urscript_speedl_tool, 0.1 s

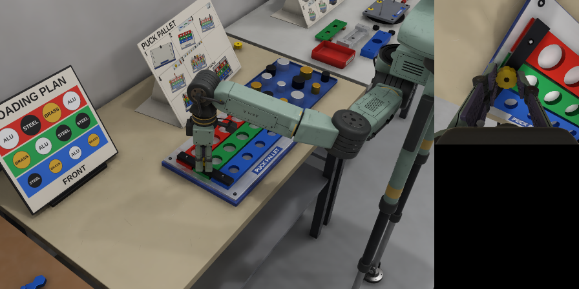R -23 914 971, 0 100 0, 7 0 100, 30. Base. Camera 985, 1 66 75, 100 -1 0

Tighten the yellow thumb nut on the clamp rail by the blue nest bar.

speedl(in_tool([0.005, 0.000, 0.000, 0.00, 0.00, 0.00]), a=5)
rq_move(211)
set_base([0.000, 0.000, 0.00])
